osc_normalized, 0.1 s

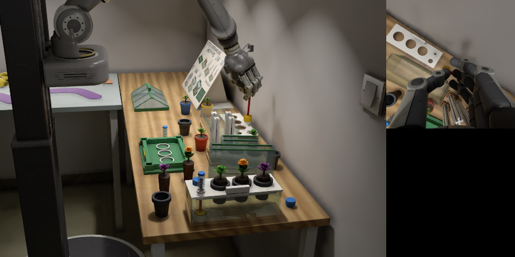R 697 55 228, 43 7 -90, 46 -88 15, 4, tips 0 -13 175, 30 7 177, 0 14 179, -30 7 177. Base. Camera 132 -1495 734, 20 90 -38, 98 -21 2

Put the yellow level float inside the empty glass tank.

[-0.065, -0.015, 0.025, -0.002, -0.006, 0.147, 1.00, 0.000, 0.000, 0.000, 0.000, 0.000, 0.000, 0.000, 0.000, 0.000, 0.000, 0.000, 0.000, 0.000, 0.000, 0.000]
